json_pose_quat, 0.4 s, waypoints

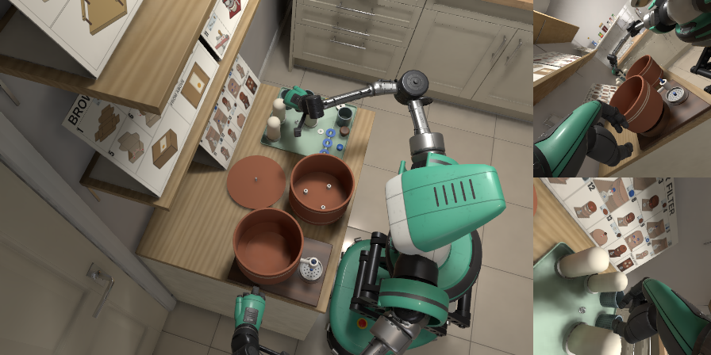R 558 -433 118, -15 -48 -87, 96 -29 -1, 10, tips 15 29 124, 16 65 125, 6 43 74, -10 40 66, -21 39 59. L 500 332 246, 18 -25 -95, -3 97 -26, 24, tips 15 -27 124, 24 -66 126, 7 -66 125, -10 -41 66, -22 -39 60. Base. Camera 396 550 1556, 12 -42 -90, -96 -27 0
{"right": {"position": [0.558, -0.433, 0.118], "rotation": [0.152, 0.774, 0.578, -0.210], "gripper": 0.010, "thumb": [0.015, 0.029, 0.124], "index": [0.016, 0.065, 0.125], "middle": [0.006, 0.043, 0.074], "ring": [-0.010, 0.040, 0.066], "little": [-0.021, 0.039, 0.059]}, "left": {"position": [0.500, 0.332, 0.246], "rotation": [0.090, -0.025, 0.987, -0.129], "gripper": 0.024, "thumb": [0.015, -0.027, 0.124], "index": [0.024, -0.066, 0.126], "middle": [0.007, -0.066, 0.125], "ring": [-0.010, -0.041, 0.066], "little": [-0.022, -0.039, 0.060]}, "base": [0.000, 0.000, 0.000]}

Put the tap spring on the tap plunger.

{"right": {"position": [0.557, -0.426, 0.025], "rotation": [0.154, 0.773, 0.579, -0.209], "gripper": 0.011, "index": [0.015, 0.064, 0.125]}, "left": {"position": [0.499, 0.332, 0.246], "index": [0.024, -0.067, 0.126], "middle": [0.007, -0.067, 0.125], "little": [-0.021, -0.039, 0.060]}}
